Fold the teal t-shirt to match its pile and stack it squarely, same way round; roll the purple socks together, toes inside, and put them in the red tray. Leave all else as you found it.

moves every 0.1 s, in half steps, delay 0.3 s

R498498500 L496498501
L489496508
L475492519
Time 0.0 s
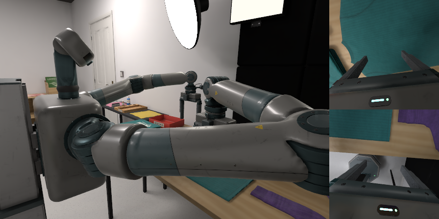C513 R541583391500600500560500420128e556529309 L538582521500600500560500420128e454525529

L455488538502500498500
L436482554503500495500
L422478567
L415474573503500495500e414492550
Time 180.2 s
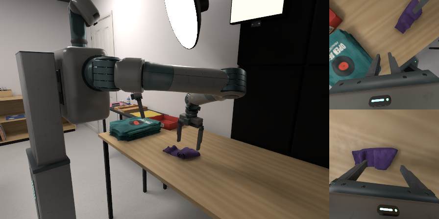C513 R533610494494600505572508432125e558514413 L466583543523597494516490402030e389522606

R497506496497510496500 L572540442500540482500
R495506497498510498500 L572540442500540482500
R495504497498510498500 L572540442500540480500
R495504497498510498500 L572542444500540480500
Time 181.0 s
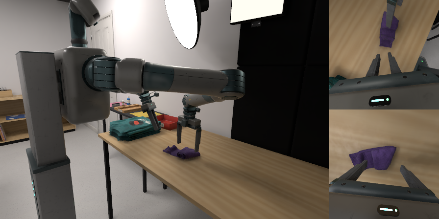C513 R533612493497600502564503423125e558515415 L491598525537591481469493405030e406535600

R495510497497510496500 L556538454500532482500
R495520497 L553548459500522488500
R496534499 L549562459
R498548498 L546574464
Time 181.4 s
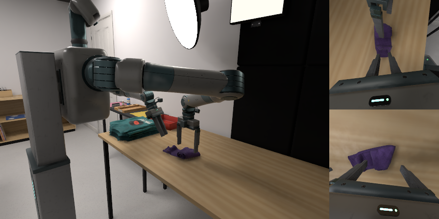C513 R532613492499600501560501420125e558516416 L501604517542587472449497414030e412540595

R500554498 L542580467500502498500
R498550498 L535572472
R498540500 L524558479
R498524500 L514534489
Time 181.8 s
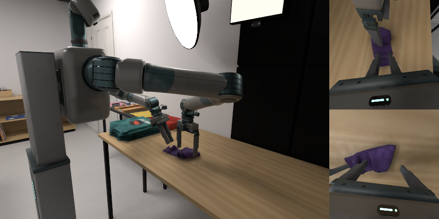C513 R532619492500600500558500419125e558518418 L510615511543585469442499418030e419546590

L505516495
hold
hold
hold
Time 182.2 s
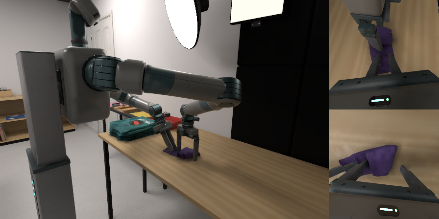C513 R532626492500600500558500418125e557523419 L514624507543585469442499419030e422553584

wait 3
R496498501 L498498500
hold
hold
L498500500
hold
hold
L498500500
R498498500 L498502500
L498504500
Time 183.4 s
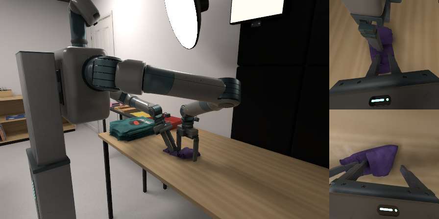C513 R532626492500600500558500419125e557523419 L514624508543585469442500419030e422553584

L498506500
hold
hold
hold
R501498496500500500471
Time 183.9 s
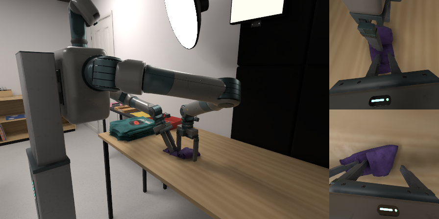C513 R532626492500600500558500419125e557523419 L514625508543585469442500419030e422554584

R504498491
R508498488
R507498486
R509498486
R509498484
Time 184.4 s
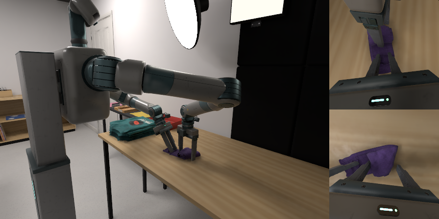C513 R532626492500600500558500419096e557523419 L514625508543584469442500419030e422554584

R509498484
R509498484e502492489
R509498484
R509498484
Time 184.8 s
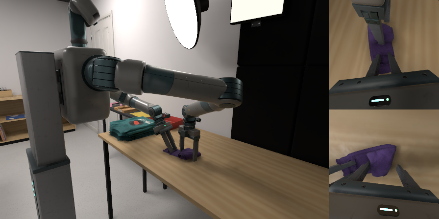C513 R534626489500600500558500419096e557523416 L514625508543585469442500419030e422554584

R509498484
R509498486
R509498486
R509498486
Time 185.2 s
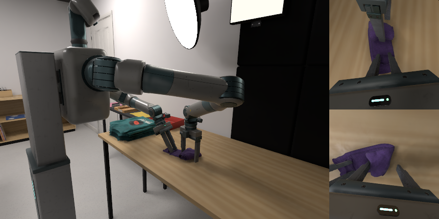C513 R536626487500600500558500418096e557521414 L514625508543584469442500419030e422554584

R509498486
R507498486
R504498489
hold
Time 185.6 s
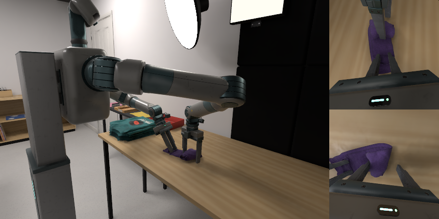C513 R537626484500600500558500419096e557521411 L514625508543585469442500419030e422554584

R500498498
hold
hold
hold
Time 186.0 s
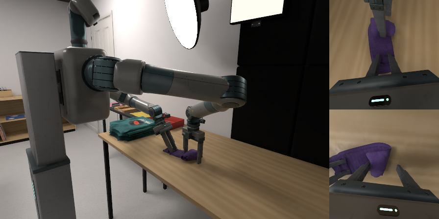C513 R538626483500600500558500419096e557521409 L514625508543585469442500419030e422554584

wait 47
R494498511500496500500
R489498525500494500500
R483498534500492500500
R481500537500490500500
R485500528
hold
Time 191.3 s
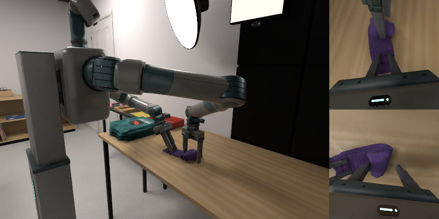C513 R538626485500600500560500420096e557521410 L514625508543585469442500419030e422554584

R497498505
hold
hold
R498498500500500500495
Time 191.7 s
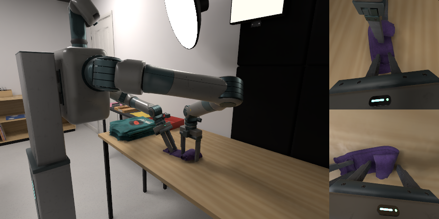C513 R536626489500600500563500422096e557522415 L514625508543584469442500419030e422554584

hold
R498498500500500500495
hold
R498498498500500500495
hold
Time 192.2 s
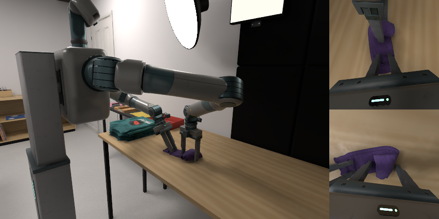C513 R536626489500600500563500422091e557522415 L514625508543585469442500419030e422554584

R498498498500500500495
hold
R498498500500500500495
hold
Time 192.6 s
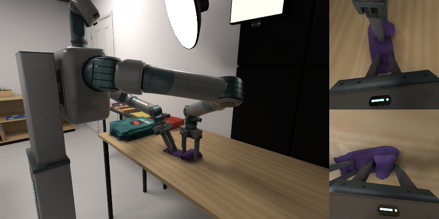C513 R536626489500600500563500422081e557522415 L514625508543585469442500419030e422554584

R498498500500500500495
hold
R498498500500500500495
hold
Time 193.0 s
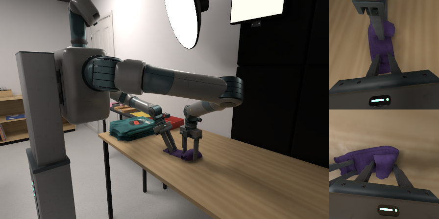C513 R536626489500600500563500422071e557522415 L514625508543585469442500419030e422554584

R498498500500500498495
hold
R498498498500500500495
hold
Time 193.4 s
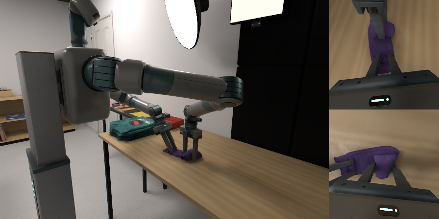C513 R536626489499600500563501422061e557522415 L514625508543585469442500419030e422554584

R498498500500500500495
R498500500
R498500500500500500495
hold
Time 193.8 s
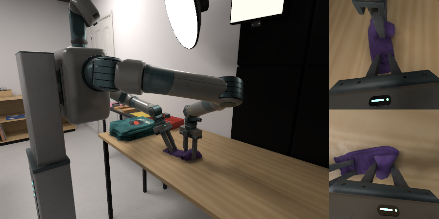C513 R536626489500600500563500422051e557522415 L514625508543585469442500419030e422554584

R498498500500500500495
hold
R498498500500500500495
hold
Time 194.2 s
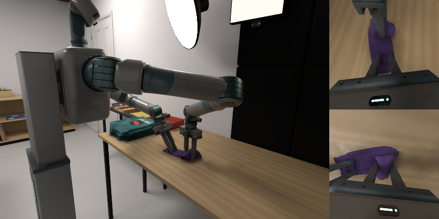C513 R536626489500600500563500422041e557522415 L514625508543585469442500419030e422554584

R498498498500500500495
hold
R498498498500500500495
hold
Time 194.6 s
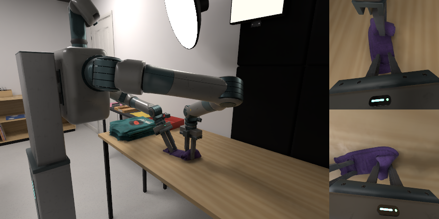C513 R536626489500600500563500422031e557522415 L514625508543585469442500419030e422554584

hold
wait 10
L491484506
L480462512
L468432521500498502500e482456532
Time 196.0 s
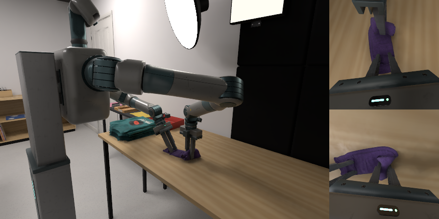C513 R536626489500600500563500422023e557522415 L514625508543585469442500419030e422554584

R498498500 L457412527500496502500e474444542
L445416538502484508500e468448541
L434430544500472512500e463458536
L429442549500462518500e460464535
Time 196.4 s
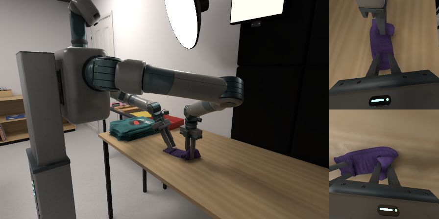C513 R536626489499600500563500422023e557522415 L511618510543585469443499418030e420551587

L425448552498460519500e459466531
L425450554498458521500
L423452555500458520500
L423450553500456520500
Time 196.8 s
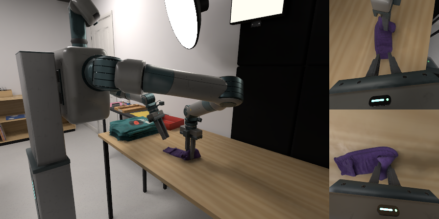C513 R536626489499600500563500422023e557521415 L501607517542588476456496410030e415544593

L423450553500458520500
L423450553500458520500
L423452553500458520500
L423450553500456520500
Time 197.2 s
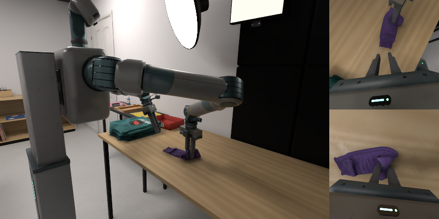C513 R536626489499600500563500422023e557522415 L489599526536592485480492402030e408538598

L423450553498456521500e460452523
L419450551498458521500
L417448554501458522500
L413448555501458522500
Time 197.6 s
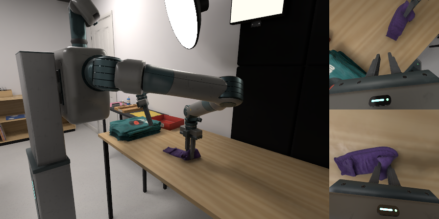C513 R536626489499600500563500422023e557522415 L477591535529595492505491401030e401532602

L414448557500456520500
L412448557500456520500
L410448557498458521500
L409446555498458521500
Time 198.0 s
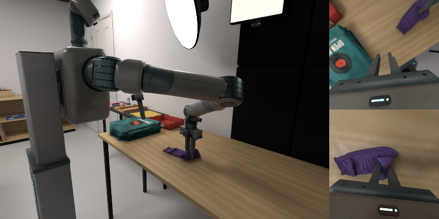C513 R536626489499600500563500422023e557522415 L463583543519598498529492405030e393524605

L413448555500458520500
L426454546500464518500
L442464536499472515500
L462478522500482510500
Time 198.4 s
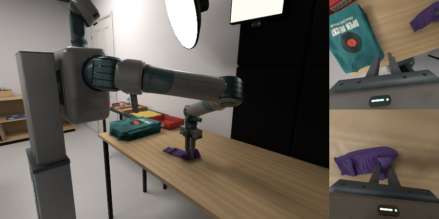C513 R536626489499600500563500422023e557522415 L449574553508600500552496415030e382517608

hold
hold
hold
hold
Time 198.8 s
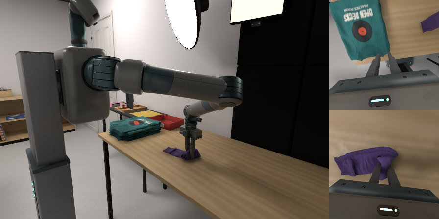C513 R536626489500600500563500422023e557522415 L440569559501600500565500424030e373512609

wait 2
R498498498495500495500
R498496498488498490500
R498494498480498482500
R498492500473496477500
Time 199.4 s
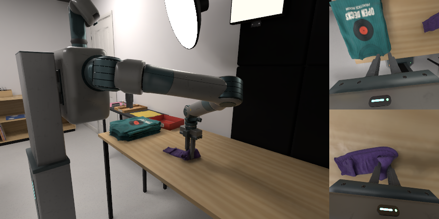C513 R536626489500600500563500422023e557522415 L440569559500600501565501424030e372512609

R498490500468496472500
R498488498465496470500
R498488498465496470500
R500486498465496470500
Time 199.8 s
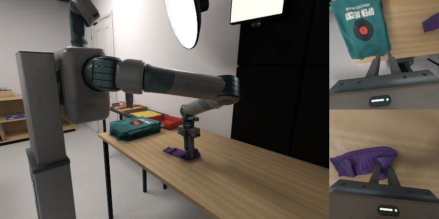C513 R536625489507599491563488423023e557521424 L440569559500600501565501424030e372512609

R500486498465496470500e465498609
R500488500467494470500e458502613
R500488500467494470500e454510605
R498488498467496468500e451516600
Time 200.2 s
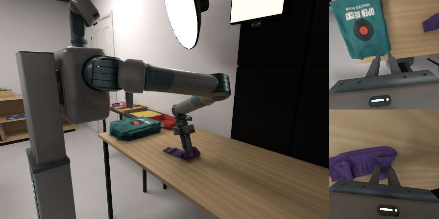C513 R535624489523593472561464429023e553520441 L440569559500600501565501424030e372512609

R498488498467496468500
R498490498467496468500
R500490500467494470500
R500490498467494470500
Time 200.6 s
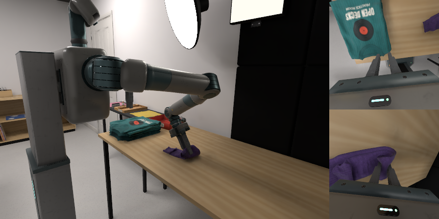C513 R535622489539581457555442440022e546521458 L440569559500600501565501424030e372511609

R498492498472496475500
R498492498479496480500
R500494498487498486500
hold
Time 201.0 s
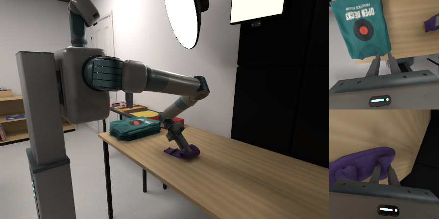C513 R535621490553564444544423454022e537525472 L440569559500600501565501424030e372512609

R500498498
hold
hold
hold
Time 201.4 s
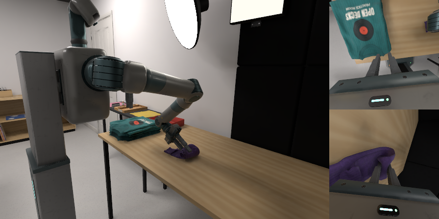C513 R535620490560553439537415462022e532529478 L440569559500600501565501424030e372512609

hold
R487496509508496509518
R475494519517492515500
R469494527523494524500
R469498527526496525500
R477498519518498519500
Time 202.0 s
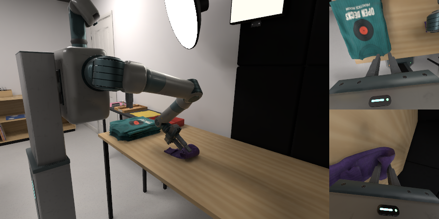C513 R535620490559554440538416462034e532529478 L440569559500600501565501424030e372512609

hold
R495500503505500505500
hold
hold
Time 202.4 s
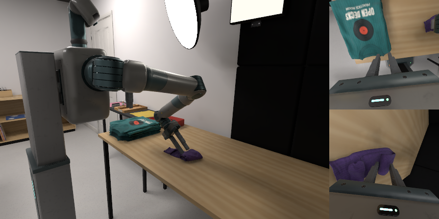C513 R530619494554567449549426454040e536524474 L440569559500600501565501424030e372512609

R499498496
hold
R498496498500500500506
R495486503503500504500
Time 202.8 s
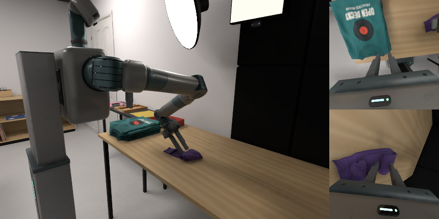C513 R530620495552570451551428452040e537523473 L440569559500600501565501424030e372512609

R489472508508500509500
R486458511515500515500
R484450511521502522500
R492460502526504527500
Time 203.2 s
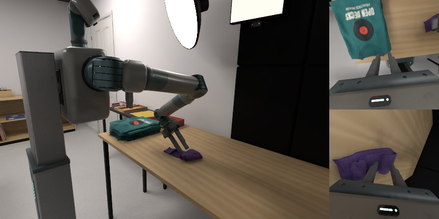C513 R529619496552570451551429452046e537523473 L440569559500600501565501424030e372512609

R501472494531504530500
R508484488534504534500
R511488485535504534500
R513488485535506534500
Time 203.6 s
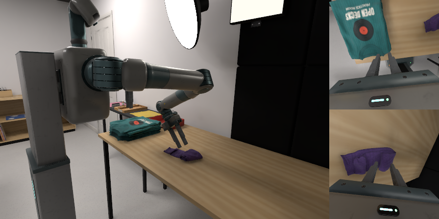C513 R527612497542581460559442443046e542516467 L440569559500600501565500424030e372512609

R511488485535506534500
R512486487535504534500
R512486487535504534500
R513488485535504534500
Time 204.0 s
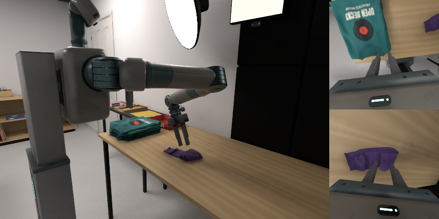C513 R529610495524594476566466433046e552513447 L440569559500600501565501424030e372512609

R513490485535504534500
R515494483535502534500
R517500482535502534500
R518504480535500534500
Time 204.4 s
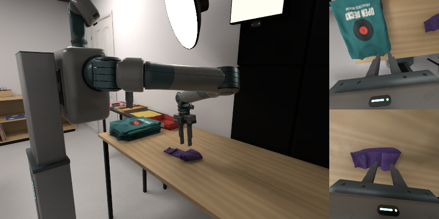C513 R531608493505600495568493427046e557513425 L440569559500600501565501424030e372512609

R519504482535500534500
R519502482537500533500
R519502482537500533500
R520500479537502533500
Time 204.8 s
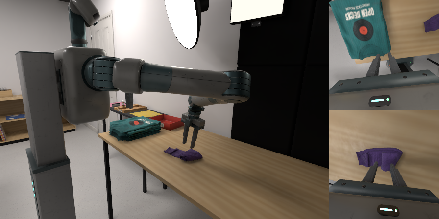C513 R534609491486598514566520428046e558516403 L440569559500600501565501424030e372512609

R521500481535502532500
R519500482532502526500
R514498487524500519500e483522459
R509498492517500513500e492512479
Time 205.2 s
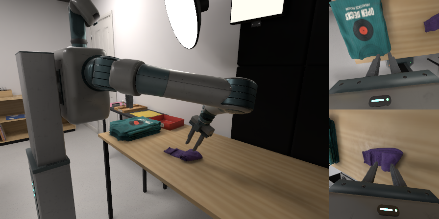C513 R537609488468589533560546435046e555521386 L440569559500600501565501424030e372512609

hold
hold
hold
hold
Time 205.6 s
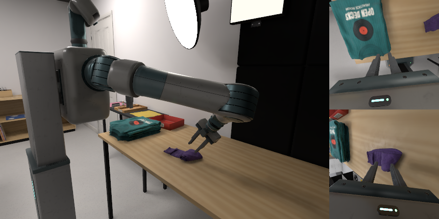C513 R539609486458579545554561442046e552525378 L440569559500600501565501424030e372512609

hold
R502508498491508494496
R504516497483516487500
R505522497476522482500
R507522496475524479500
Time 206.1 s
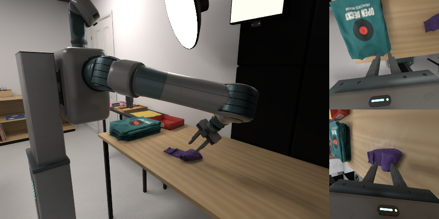C513 R539609486458578545553562442046e551525377 L440569559500600501565501424030e372512609

R507524494473524479500
R507524494476524481500
R505530497483518485500
R504538497
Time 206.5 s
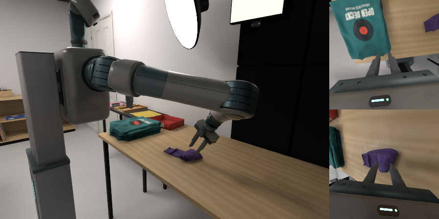C513 R541613485469586540551551431042e553522380 L440569559500600501565501424030e372512609

R500544498
R497544496
R500532498
hold
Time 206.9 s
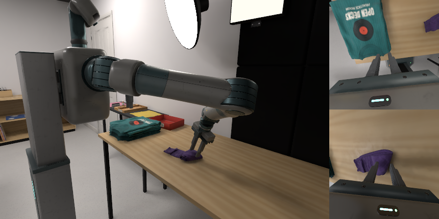C513 R542618485481592533547538421042e554522384 L440569559500600501565501424030e372512609

hold
hold
hold
hold
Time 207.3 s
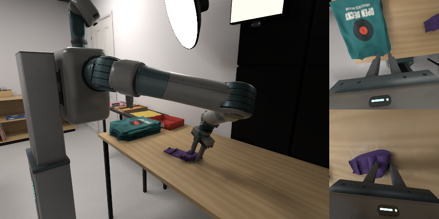C513 R542624484481593533547538420042e554525385 L440569559500600501565501424030e372512609

hold
R498500498
hold
hold
R498500500
hold
R496502501
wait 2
R498500500
hold
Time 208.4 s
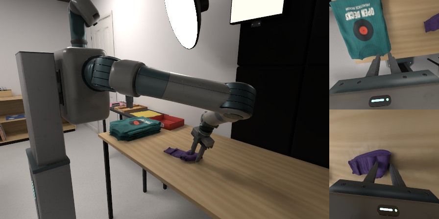C513 R542624485481593533547538420042e554525386 L440569559500600501565501424030e372512609

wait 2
R498498500498500500494
hold
R496496501500500500494
R496496503
